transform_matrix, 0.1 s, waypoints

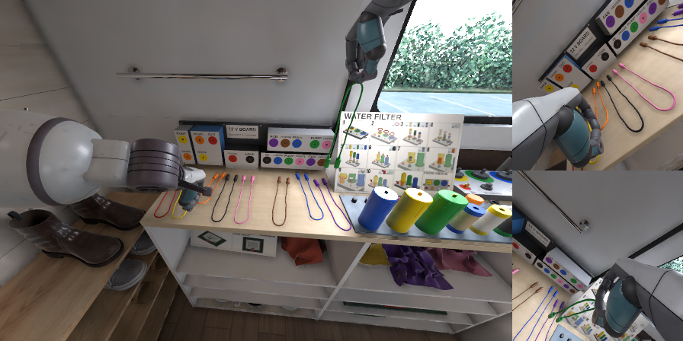R 706 -243 388, -2 -21 -98, 100 -8 0, 0, tips 24 51 134, 28 67 135, 9 56 78. L 643 199 55, 3 20 -98, -100 9 -1, 0, tips 24 -50 134, 28 -66 136, 9 -56 78. Base. Head 0 35. Camera 264 0 452, 81 0 -58, 0 -100 0
right matrix: 0.082 0.996 -0.023 0.706 0.973 -0.085 -0.214 -0.243 -0.215 -0.004 -0.977 0.388; gripper: 0.000; thumb: 0.024 0.051 0.134; index: 0.028 0.067 0.135; middle: 0.009 0.056 0.078
left matrix: -0.082 -0.996 0.028 0.643 -0.976 0.086 0.200 0.199 -0.202 -0.011 -0.979 0.055; gripper: 0.000; thumb: 0.024 -0.050 0.134; index: 0.028 -0.066 0.136; middle: 0.009 -0.056 0.078
base: 0.000 0.000 0.000
head: -0.002 0.619

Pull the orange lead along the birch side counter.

right matrix: 0.082 0.996 -0.023 0.706 0.973 -0.085 -0.214 -0.243 -0.215 -0.004 -0.977 0.389; thumb: 0.024 0.057 0.131; index: 0.029 0.063 0.133
left matrix: -0.083 -0.996 0.024 0.617 -0.976 0.086 0.200 0.203 -0.202 -0.007 -0.979 0.012; thumb: 0.025 -0.056 0.131; index: 0.029 -0.061 0.133; middle: 0.009 -0.055 0.079
base: 0.000 0.000 0.001
head: 0.005 0.623
